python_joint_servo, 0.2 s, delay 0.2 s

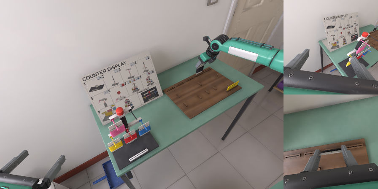R joints 83 51 -87 64 83 -61 10, 792 -474 883, 42 3 -91, 8 -100 0, 55. L joints 7 46 38 132 -97 83 -12, 479 409 1101, 79 -46 -40, -53 -84 -9, 110. Torso joints 576. Base. Camera 196 164 1515, 64 -21 -74, -42 -90 -11
right.servo_j([1.449, 0.882, -1.526, 1.113, 1.450, -1.062, 0.177])
right.gripper.move(0.055)
left.servo_j([0.120, 0.809, 0.660, 2.296, -1.693, 1.449, -0.211])
left.gripper.move(0.110)
torso.move(0.576)
base.move(0.000, 0.000, 0.000)

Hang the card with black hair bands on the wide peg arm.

right.servo_j([1.454, 0.882, -1.523, 1.111, 1.452, -1.071, 0.174])
right.gripper.move(0.047)
